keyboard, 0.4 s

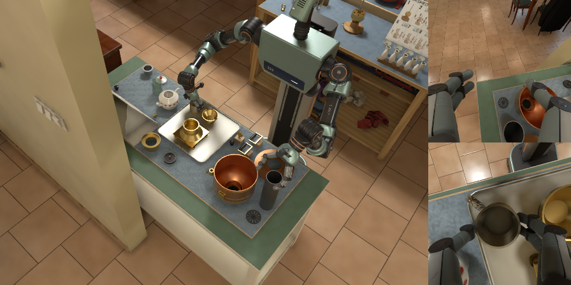R -47 1613 1496, 20 97 16, 62 0 -78, 60, tips 0 -42 146, 12 35 146, -12 34 146. L 247 1229 780, -58 70 -41, -58 0 81, 89, tips 0 54 146, 12 -52 147, -12 -52 147. Base. Camera 1664, 3 80 61, 100 -4 0

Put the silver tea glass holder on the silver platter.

R> w1 z7 thumb 0 -23 3 index 0 19 3 middle 0 19 3 L> x1
